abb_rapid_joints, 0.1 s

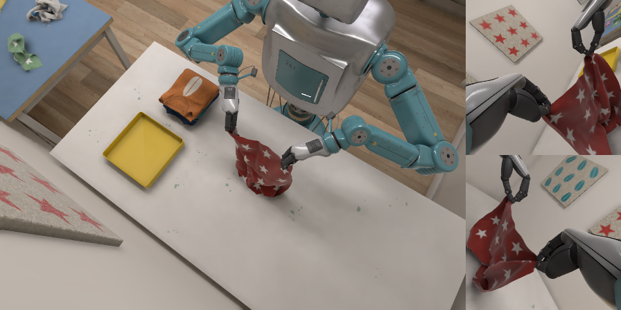R joints 56 39 -46 140 33 -78 38, 453 -73 275, 39 20 -90, 72 55 43, 0, tips 15 42 122, 21 55 124, 4 53 123. L joints 57 62 -41 140 49 -60 39, 459 155 294, 39 -22 -89, -74 51 -45, 0, tips 15 -46 121, 20 -54 125, 4 -55 124. Torso joints 309. Base. Camera 777 235 1196, -25 -24 -94, -61 79 -5
T_ROB_R: MoveAbsJ [55.9,39.0,-45.5,140.1,33.5,-77.9,38.0], vmax, fine, tool0;
T_ROB_R: g_MoveTo 0.0;
T_ROB_R: Set_thumb [15.4,42.4,121.9];
T_ROB_R: Set_index [20.7,54.6,124.4];
T_ROB_R: Set_middle [4.1,53.4,122.9];
T_ROB_L: MoveAbsJ [56.5,61.9,-40.5,140.5,48.6,-60.1,38.6], vmax, fine, tool0;
T_ROB_L: g_MoveTo 0.0;
T_ROB_L: Set_thumb [15.1,-45.9,121.3];
T_ROB_L: Set_index [20.4,-53.6,124.6];
T_ROB_L: Set_middle [3.9,-54.6,124.0];
Set_torso [309.1];
Set_base [0.0,0.0,0.0];

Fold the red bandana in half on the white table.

T_ROB_R: MoveAbsJ [58.5,40.3,-43.1,139.4,38.5,-76.0,35.1], vmax, fine, tool0;
T_ROB_R: Set_thumb [17.4,55.4,116.9];
T_ROB_R: Set_index [20.1,44.4,120.4];
T_ROB_R: Set_middle [4.2,53.0,123.0];
T_ROB_L: MoveAbsJ [58.6,61.1,-39.5,140.7,49.2,-62.2,39.7], vmax, fine, tool0;
T_ROB_L: g_MoveTo 0.4;
T_ROB_L: Set_thumb [17.4,-55.9,117.2];
T_ROB_L: Set_index [19.8,-43.6,120.5];
T_ROB_L: Set_middle [4.3,-50.4,122.0];
Set_base [0.0,-0.2,0.0];
